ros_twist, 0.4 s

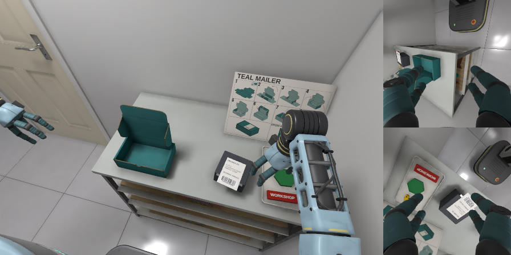R 462 -477 1007, 0 0 -100, -59 81 0, 87, tips 19 -52 131, 19 51 131, -19 51 131, -19 -51 131. L 406 304 1018, 0 -58 -82, 0 82 -58, 85, tips 19 51 131, 19 -51 131, -19 -50 131, -19 50 131. Base. Camera 148 -316 1548, 61 17 -78, 25 -97 -1

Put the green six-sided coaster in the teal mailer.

right_twist: {linear: {x: -0.003, y: 0.003, z: 0.003}, angular: {x: -0.01, y: 0.00, z: 0.00}}
right_gripper: {position: 0.087}
right_thumb: {thumb_x: 0.000, thumb_y: 0.000, thumb_z: 0.000}
right_index: {index_x: 0.000, index_y: 0.000, index_z: 0.000}
right_middle: {middle_x: 0.000, middle_y: 0.000, middle_z: 0.000}
right_ring: {ring_x: 0.000, ring_y: 0.000, ring_z: 0.000}
left_twist: {linear: {x: -0.004, y: 0.004, z: 0.000}, angular: {x: -0.01, y: 0.00, z: 0.00}}
left_gripper: {position: 0.085}
left_thumb: {thumb_x: 0.000, thumb_y: 0.000, thumb_z: 0.000}
left_index: {index_x: 0.000, index_y: 0.000, index_z: 0.000}
left_middle: {middle_x: 0.000, middle_y: 0.000, middle_z: 0.000}
left_ring: {ring_x: 0.000, ring_y: 0.000, ring_z: 0.000}
cmd_vel: {linear: {x: 0.089, y: -0.100}, angular: {z: 0.000}}
